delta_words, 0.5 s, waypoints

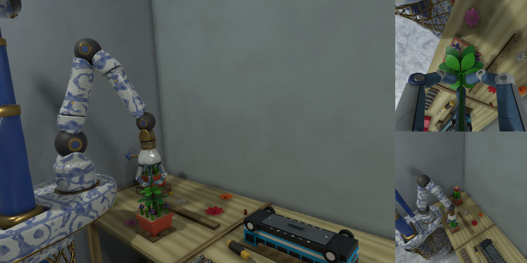R -205 398 1059, 0 100 0, 72 0 69, 20, tips 0 -18 133, 16 9 133, -15 9 132. Base. Camera 599, -1 18 98, 100 6 0

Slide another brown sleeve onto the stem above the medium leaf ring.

R left 3 up 93 away 5 open 2t500499500i500501500m499501500 B500500500
